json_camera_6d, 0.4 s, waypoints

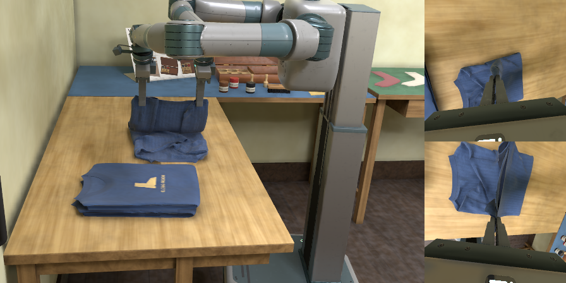R -48 -144 1801, -9 78 62, -12 -63 77, 4. L -250 -143 1770, -9 78 62, -12 -63 77, 5. Base. Camera 710, 5 -93 -37
{"right": {"position": [-0.048, -0.144, 1.801], "rotation": [-0.989, 0.009, -0.149, -0.121, -0.630, 0.767], "gripper": 0.004}, "left": {"position": [-0.250, -0.143, 1.770], "rotation": [-0.989, 0.002, -0.150, -0.118, -0.628, 0.769], "gripper": 0.005}, "base": [0.000, 0.000, 0.000]}

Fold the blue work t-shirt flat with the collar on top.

{"right": {"position": [-0.045, -0.081, 1.785], "rotation": [-0.989, 0.004, -0.150, -0.112, -0.687, 0.718], "gripper": 0.000}, "left": {"position": [-0.248, -0.081, 1.754], "rotation": [-0.989, 0.003, -0.150, -0.111, -0.685, 0.720], "gripper": 0.000}, "base": [0.000, 0.000, 0.000]}
